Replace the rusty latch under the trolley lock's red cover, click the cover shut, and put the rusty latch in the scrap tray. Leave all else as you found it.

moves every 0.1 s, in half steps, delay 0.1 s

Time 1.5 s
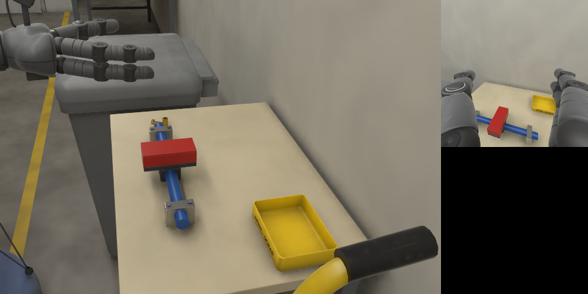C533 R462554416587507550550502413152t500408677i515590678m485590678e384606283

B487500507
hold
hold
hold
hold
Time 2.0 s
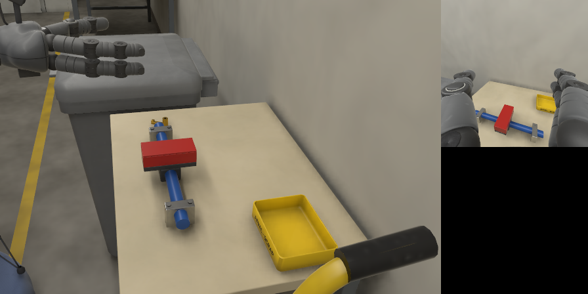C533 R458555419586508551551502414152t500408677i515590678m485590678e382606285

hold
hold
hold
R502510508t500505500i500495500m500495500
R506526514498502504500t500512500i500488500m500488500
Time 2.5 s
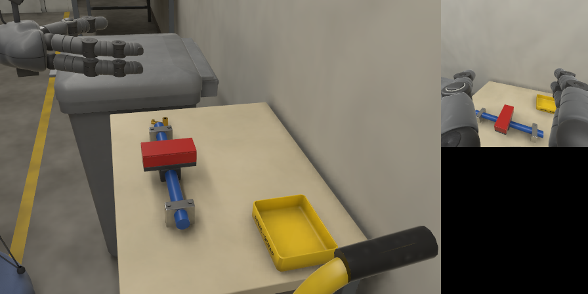C533 R458555419586507551551502414152t500408677i515590678m485590678e381606285

R514544522496504510500t500511500i500489500m500489500
R517556528492508516500t500510499i500490499m500490499
R521568530489510524500t500507499i500490499m500490499
R523572533487512528500t500506500i500489500m500489500
R519562528487512526500t500506500i500488500m500488500e561454543
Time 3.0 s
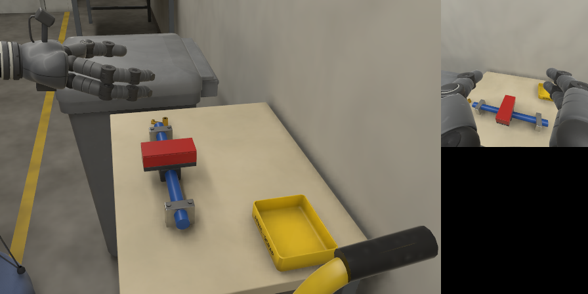C533 R464573426586525545545504411123t500425677i515570678m485570678e396604296

R513546524490510520500t500507500i500488500m500488500e534436523
R510538518492508518500t500508500i500488500m500488500e510422508
R512538518492508518500t500508500i500488500m500488500e508418504
R514540520492508518500t500508500i500488500m500488500e508420508
R514544520492508518500t500509500i500495500m500495500e510424514
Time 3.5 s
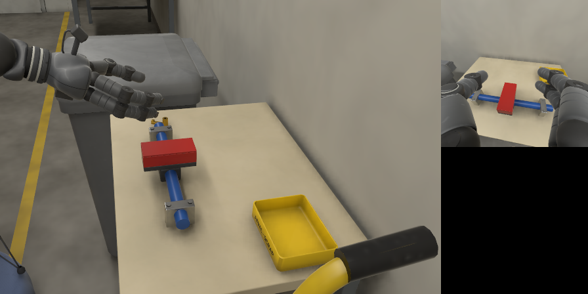C533 R468585431584540536538503407096t500435677i515554678m485554678e402588300

R514542520492506518500t500509500i500495500m500495500e508428516
R513548524490508520500t500510500e517430526
R517556526489510524500t500503500i500499500m500499500e523422539
R521562528489510524500t500508499i500491499m500491499e525424549
R519560528490508522500t500504500i500499500m500499500e521436542
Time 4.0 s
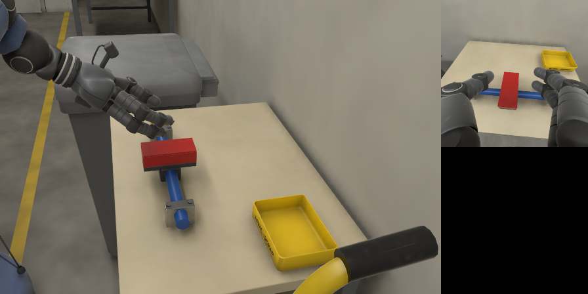C533 R473600437577558525530502404079t500447677i515548678m485548678e408566309

R515550524492506516500t500513499i500491499m500491499e515446536
R512536518496504510500t500501500i500504500m500504500e506460520
R506524512e498474508
R500514506i500505501m500505501e492482500
Re492488496
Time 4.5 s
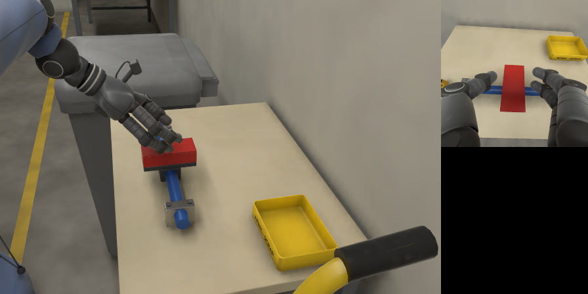C533 R477612441572567519525500403071t500452676i515546678m485546678e412551318

R498498502
hold
hold
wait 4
R496494504
R494494504
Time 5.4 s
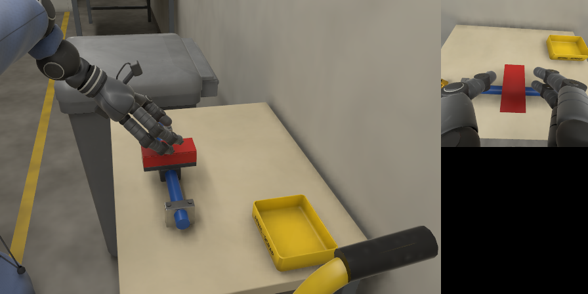C533 R477612441572567519526500403073t500452676i515547678m485547678e411550318

hold
hold
R498498502e496498498
R496510502e490488492
R492522500e486484490
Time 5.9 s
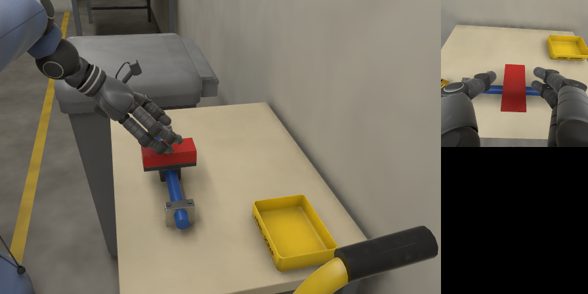C533 R476613441572567519525500403073t500452676i515547678m485547678e411549319

R492530500500498500500e486486492
R494532500t500504501i500496500m500496500e488488492
R496530500t500505501i500495500m500495500e496502494
R496526500t500505500i500495500m500495500e502518496
R498524500t500505500i500495500m500495500e502520494
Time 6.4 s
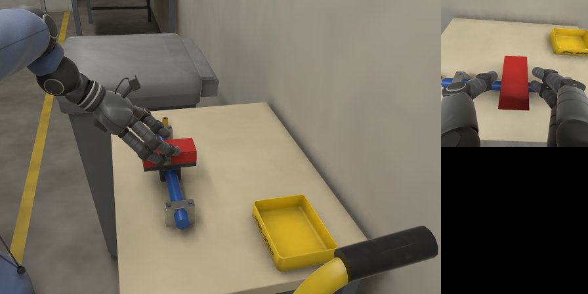C533 R475621441572567519526500403066t500455677i515544678m485544678e409544318

R498518502t500505500i500495500m500495500
Rt500505500i500495500m500495500
R496500502t500505500i500494500m500494500
R498498502t500506500i500494500m500494500
R498498502t500501500i500499500m500499500
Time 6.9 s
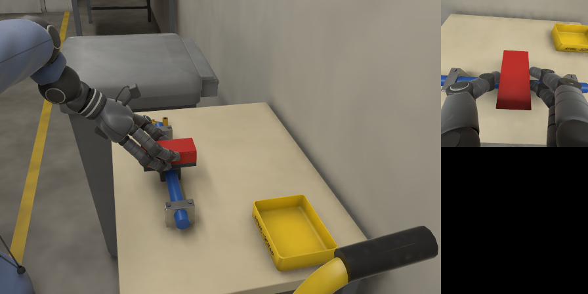C533 R475625441572567520526500404053t500462677i515537679m485538679e410546318

Rt500515496i500488497m500488497
Rt500530489i500477493m500477493
Rt500541482i500468489m500468489
Rt500539483
Rt500540484i500468490m500468490
R496488502
R496480502
